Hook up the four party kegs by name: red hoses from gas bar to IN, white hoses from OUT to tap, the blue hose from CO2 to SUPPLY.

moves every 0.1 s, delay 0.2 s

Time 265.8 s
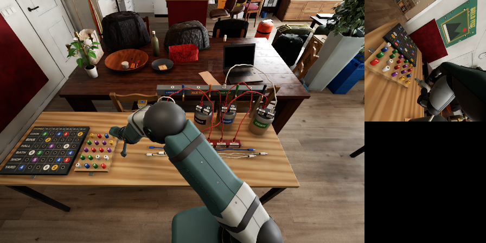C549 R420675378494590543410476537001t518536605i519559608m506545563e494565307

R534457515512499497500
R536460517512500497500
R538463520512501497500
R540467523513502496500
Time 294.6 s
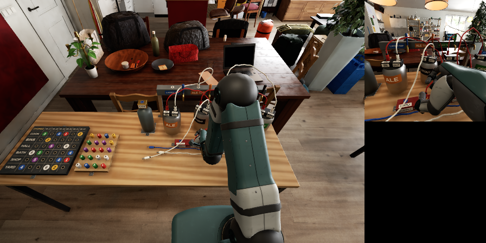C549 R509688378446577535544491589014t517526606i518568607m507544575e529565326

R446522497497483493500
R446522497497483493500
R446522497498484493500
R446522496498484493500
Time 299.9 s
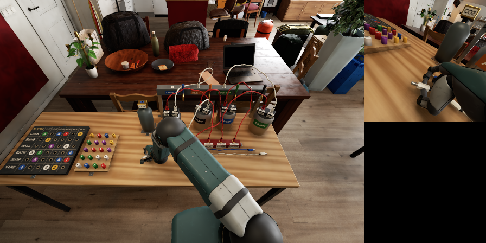C549 R444732374465594495475496597002t518534606i524558608m507545563e491603326

R500500500
Rt503511494i496488492
R500494500501499500500
R500486500502498499500
R500472500504496498500
R501457499506493496500
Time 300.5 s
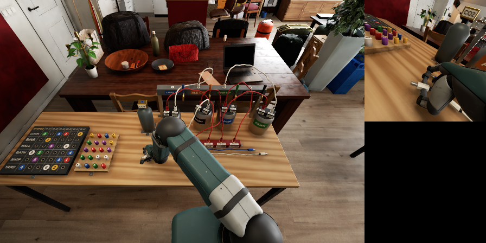C549 R444730374466594496474494596002t519534606i526557608m507545563e491600326

R506447500508492495500t504511494i495488492
R512445500509493495500t504513493i495486490
R521448502509494495500t505516491i498484489
R529452504509496494500t503518489
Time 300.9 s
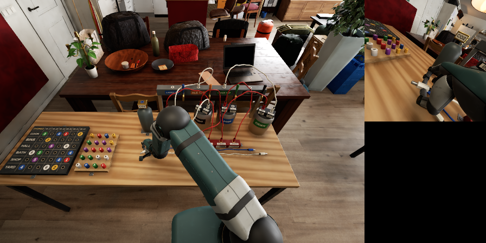C549 R446710375471596503464486592003t521534606i519558608m507545563e495583322

R537458505509498494500t501521487i504482488
R543463506508499494500t500523486i505480487
R545465506508500494500t500523485i505479485
R546466507508501494500
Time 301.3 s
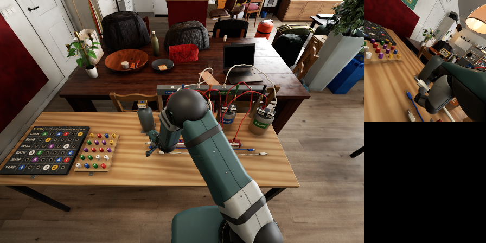C549 R461692377479597515459477588002t524535605i518558607m507545563e505566318

R547466507508501493500t499523486
R547467507508501492500t499522486
R546467507508501492500
R546466508507502492500
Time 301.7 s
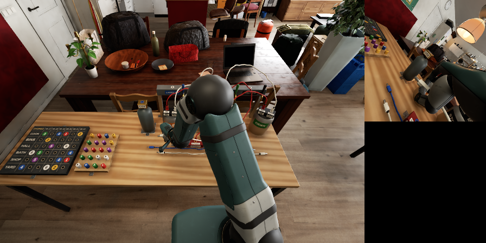C549 R480678380488596527457471586001t524535605i518558607m507545563e517554312

R547466508507503492500
R547466507507503492500
R547467508507503491500
R547468508506503490500t498522486i505478484
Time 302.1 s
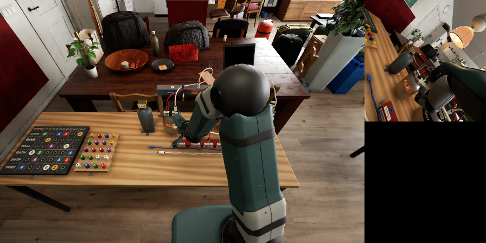C549 R499663383500593537457466584001t524535605i518558607m507545563e528545304

R548469511506503490500
R548471513506504490500
R549474517506504489500
R550477520506504489500
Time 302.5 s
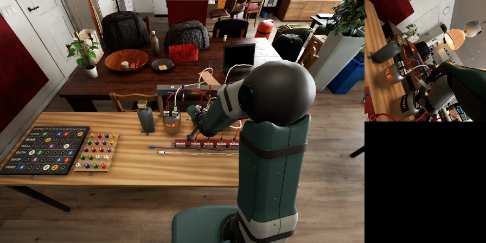C549 R521649389516588546456465583001t523535605i518558607m507545563e536539295

R550480524506504488500
R549484526505504488500
R548487529504504488500
R548491532504504488500
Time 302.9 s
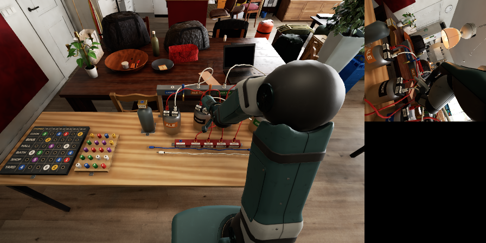C549 R541641399532580551454466582001t523535605i518558607m507545563e541538294

R547493534504503488500
R546496535504503488500
R546497535503503488500t498522486i506477483
R545497536503502488500
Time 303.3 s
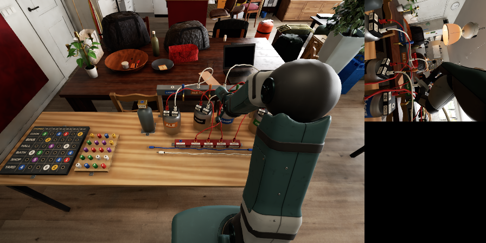C549 R559638412546572553453469583001t523535605i518558607m507545563e546542301

R545497536503502488500
R545497536503502488500
R544498537502502488500
R543500538502501487500
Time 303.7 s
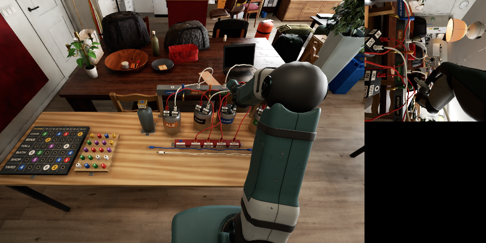C549 R580636429560559553450475583001t522535605i518558608m507545563e552549311

R542503540502501487500
R539506542502500487500
R536510543501500487500
R533514545501499487500
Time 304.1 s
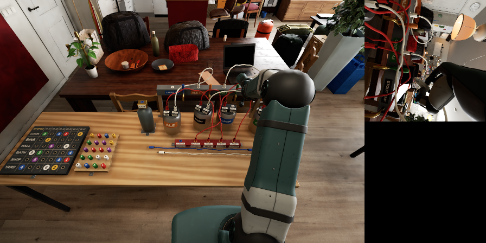C549 R596637443569548554448482583001t522535605i518558608m507545563e559561323

R529517545501499488500
R526520545501499488500
R520523535501499490500t498522486i506477481
R512527523501499493500
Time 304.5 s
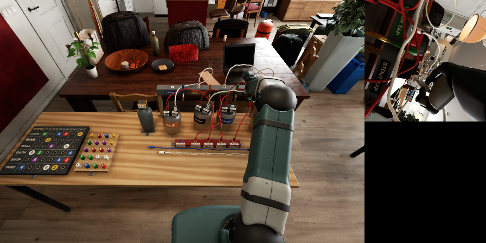C549 R609643462576535554445491583001t522535605i518558608m507545563e564582335

R504524512
R500520505
R498512502t500520488i505478483
R498506501t500516491i504481487m500501498
